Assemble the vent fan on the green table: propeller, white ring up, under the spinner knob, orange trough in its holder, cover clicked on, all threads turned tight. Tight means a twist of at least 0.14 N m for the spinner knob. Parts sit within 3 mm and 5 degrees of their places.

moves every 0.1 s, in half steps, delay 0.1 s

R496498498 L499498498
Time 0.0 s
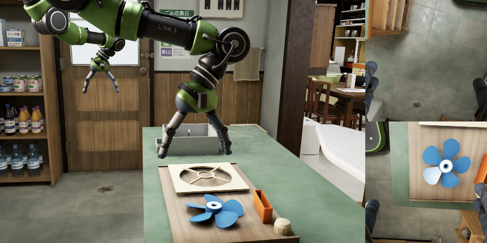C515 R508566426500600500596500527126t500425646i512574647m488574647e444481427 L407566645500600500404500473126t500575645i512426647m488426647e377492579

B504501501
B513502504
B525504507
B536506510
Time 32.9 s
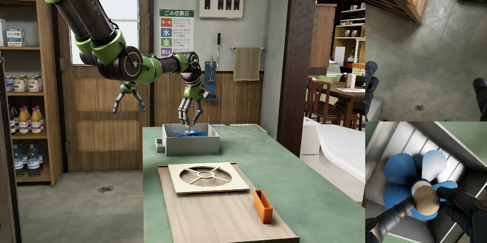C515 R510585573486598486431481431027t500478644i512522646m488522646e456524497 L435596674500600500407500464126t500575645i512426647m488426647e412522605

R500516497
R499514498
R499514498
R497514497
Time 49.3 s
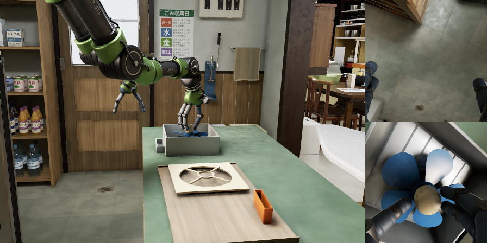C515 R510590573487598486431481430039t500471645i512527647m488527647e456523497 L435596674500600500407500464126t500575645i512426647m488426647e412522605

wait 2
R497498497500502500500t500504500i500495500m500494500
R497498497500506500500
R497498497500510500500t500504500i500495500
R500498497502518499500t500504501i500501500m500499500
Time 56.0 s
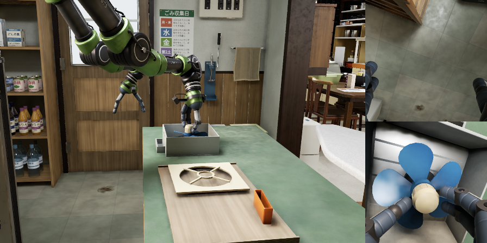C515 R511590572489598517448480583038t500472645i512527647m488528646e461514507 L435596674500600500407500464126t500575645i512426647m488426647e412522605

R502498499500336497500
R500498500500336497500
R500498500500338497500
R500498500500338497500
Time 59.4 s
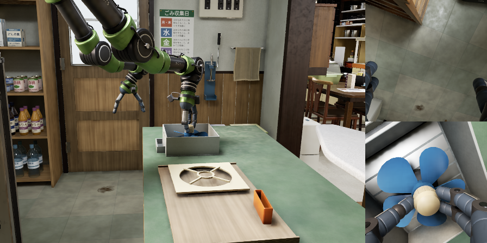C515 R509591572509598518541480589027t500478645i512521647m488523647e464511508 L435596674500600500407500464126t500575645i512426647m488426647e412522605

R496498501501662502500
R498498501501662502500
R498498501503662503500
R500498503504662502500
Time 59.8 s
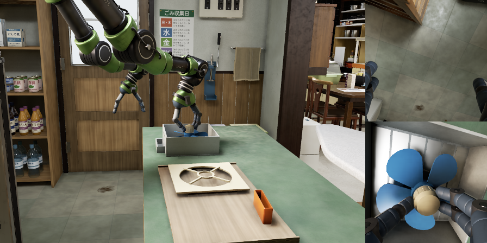C515 R509591572519598505594480528027t500478645i512521647m488523647e465512506 L435596674500600500407500464126t500575645i512426647m488426647e412522605

R500498503504662502500
R501498502503662500500
R501498502503662500500
R504498502504662499500
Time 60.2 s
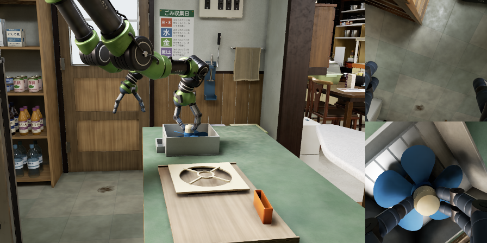C515 R510591573517598489583480447027t500478645i512521647m488522647e463517501 L435596674500600500407500464126t500575645i512426647m488426647e412522605

R504498502504662499500
R506498500504662499500
R504498499504656499500
R503498500503626497500
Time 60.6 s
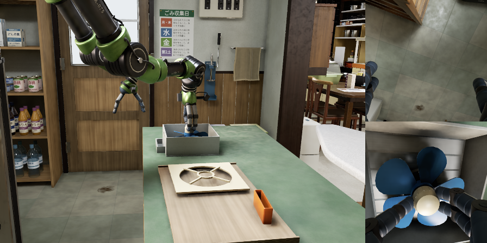C515 R510591572502598479514479403027t500477645i512521646m488522647e459522498 L435596674500600500407500464126t500575645i512426647m488426647e412522605

R503498500505588496500
R501498502503550497500
hold
Rt500509498i500493498m500494498
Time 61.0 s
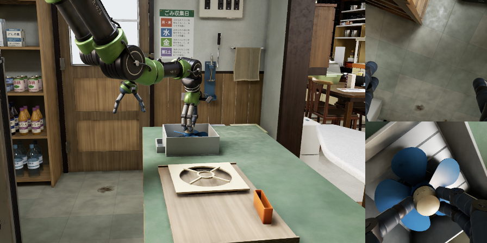C515 R510591572492598482460480411027t500477645i512521647m488522647e457523497 L435596674500600500407500464126t500575645i512426647m488426647e412522605

Rt500510497m500492498
Ri500492497
Ri500491497m500491497
Rt500507498i500493498m500493498
R500498500502498499500t500502499i500498499m500498499
R500498500502492499500t500499500i500501500m500501500
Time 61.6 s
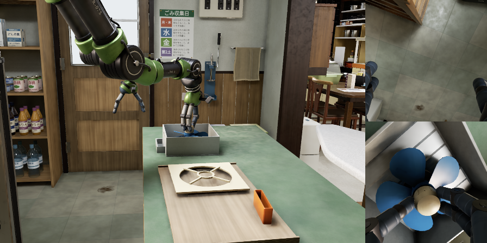C515 R510591573491598483456480412027t500478645i512522647m488523647e457523497 L435596674500600500407500464126t500575645i512426647m488426647e412522605

R497498500502472499500t500498500i500502500m500502500
R497498500502446499500t500496500i500503500m500503500
R496498498499410498500t500496500i500503500m500503500
R496498498499380498500m500503500
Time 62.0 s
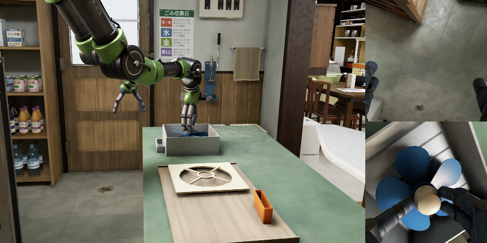C515 R510591573495598482471481406033t500475645i512525647m488526647e457523497 L435596674500600500407500464126t500575645i512426647m488426647e412522606

R495498497500358500500i500502500m500501500
R495498497501348502500t500499501
R496498498503344500500t500499501
R495498497501342502500
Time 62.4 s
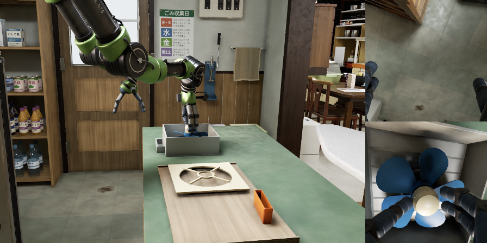C515 R510591572509598481540479411038t500473645i512527647m488528647e460521498 L435596674500600500407500464126t500575645i512426647m488426647e412522605

R495498497501342502500t500499500
R496498495501342502500
R496498495500342503500
R496498493498342501500
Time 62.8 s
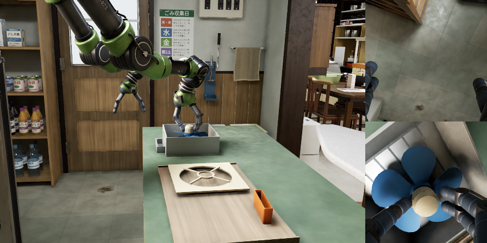C515 R510591572520598494593479471039t500472646i512527647m488528647e463517502 L435596674500600500407500464126t500575645i512426647m488426647e412522605

R496496493498344501500
R498496491498344501500
R499496493498344501500
R500496494497342500500
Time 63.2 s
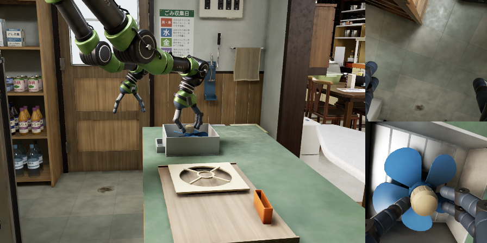C515 R510591572518598511584479550039t500471646i512527647m488528647e465512506 L435596674500600500407500464126t500575645i512426647m488426647e412522605

R500498494497342500500
R500498494497348500500
R499498493497378500500
R499496493497414500500
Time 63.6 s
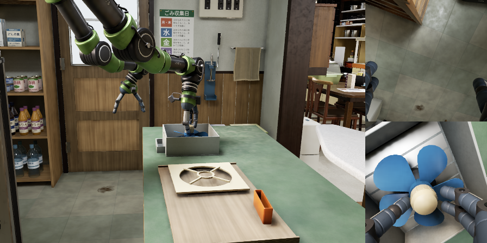C515 R511591572505598520521480596040t500471646i512527647m488528647e464511509 L435596674500600500407500464126t500575645i512426647m488426647e412522605

R498498494497450500500
hold
hold
hold
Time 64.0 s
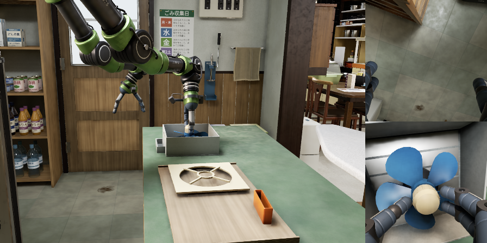C515 R510591572499598519492481598039t500471646i512527647m488528647e462512508 L435596674500600500407500464126t500575645i512426647m488426647e412522605

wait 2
R499498496502504499500t500505500i500495500m500495500
R497498497502506499500
R497498497500510500500t500505500i500495500m500495500
R497496497500518500500t500501500i500499500m500499500
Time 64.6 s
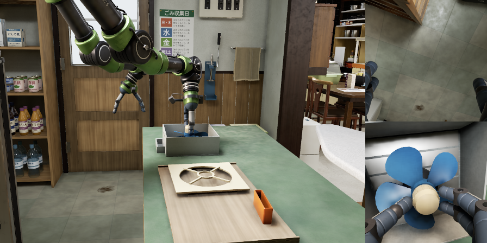C515 R510591572500598519493481598033t500474646i512525647m488525647e462513508 L435596674500600500407500464126t500575645i512426647m488426647e412522605

R497496497500538500500t500505499i500497499m500497499
R497498497501564502500t500509497i500494498m500494498
R496498498501598502500t500512495i500491497m500492497
R496498498501626502500t500512496
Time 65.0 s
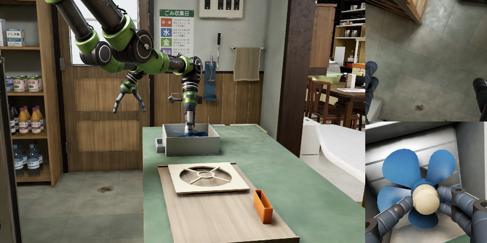C515 R510591572503598519509481598029t500476646i512523647m488522646e463512508 L435596674500600500407500464126t500575645i512426647m488426647e412522605

R496496501501646502500t500512496i500491497m500493498
R496496501500650500500i500491498m500494499
R496496501501630502500
R497496500501604502500
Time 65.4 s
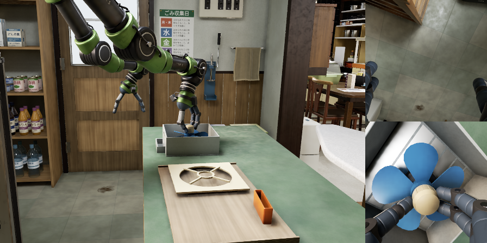C515 R510591572514598513569480569027t500476645i512522646m488520646e465510508 L435596674500600500407500464126t500575645i512426647m488426647e412522605

R499496498501580502500
R499496498501570502500
R499496498501566502500
R500496500503564500500
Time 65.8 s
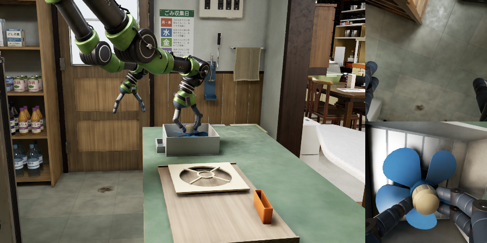C515 R510591572519598505594481527027t500476645i512522646m488520646e466512506 L435596674500600500407500464126t500575645i512426647m488426647e412522605

R500496500502564499500
R500496500502564499500
R500496500502564499500
R502496499503562500500
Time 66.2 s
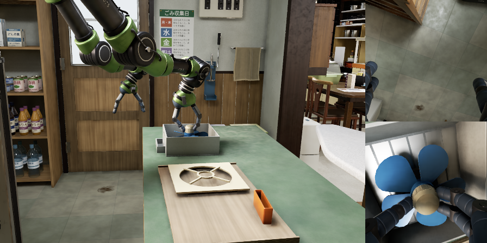C515 R510591572519598498598481494027t500476645i512522646m488520646e465514504 L435596674500600500407500464126t500575645i512426647m488426647e412522605

R497498497500498500500
R499498496
hold
hold
